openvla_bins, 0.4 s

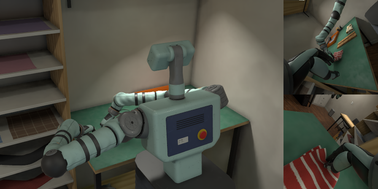R -194 216 1776, -2 90 44, -83 24 -51, 0, tips 13 27 104, 16 39 104, 2 37 105. L -238 216 1525, 11 73 67, -41 65 -64, 30, tips 13 -18 105, 18 -60 106, 4 -60 105. Base. Camera 1013, 2 -90 -44

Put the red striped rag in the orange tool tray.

137 111 124 128 128 128 0 128 128 128 128 128 128 128 128 128 128 128 128 128 128 128 94 128 128 128 128 128 128 128 128 128 128 128 128
